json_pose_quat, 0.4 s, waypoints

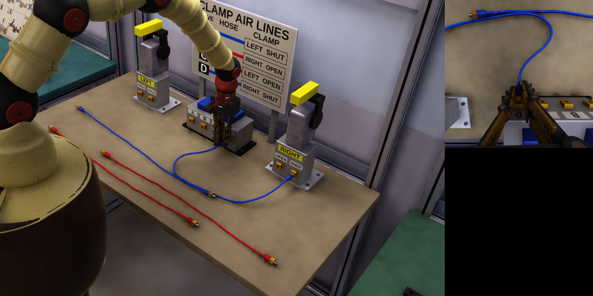R 692 -93 927, -2 0 -100, -4 100 0, 15. Base. Camera -374 -882 1901, 64 47 -60, 63 -78 5
{"arm": {"position": [0.692, -0.093, 0.927], "rotation": [0.008, 0.018, -1.000, 0.001], "gripper": 0.015}, "base": [0.000, 0.000, 0.000]}

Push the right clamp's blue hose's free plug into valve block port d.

{"arm": {"position": [0.705, -0.093, 0.927], "rotation": [0.006, 0.019, -1.000, 0.003], "gripper": 0.000}}
